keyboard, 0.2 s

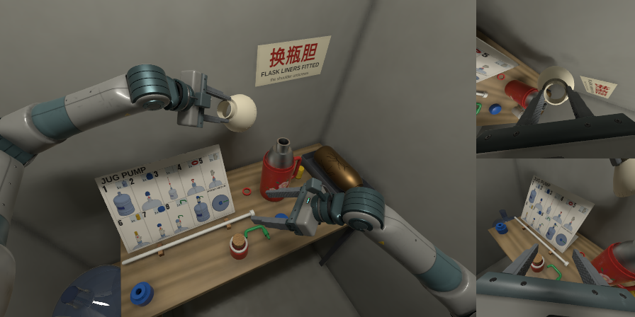R 75 518 316, -68 62 40, 50 -2 87, 89. L -41 332 541, 52 57 63, 11 -78 61, 56. Base. Camera 765, 0 71 70, 100 0 0

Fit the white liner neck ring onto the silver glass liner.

R> a7 f47 s14 k1 q6 l1 L> x10
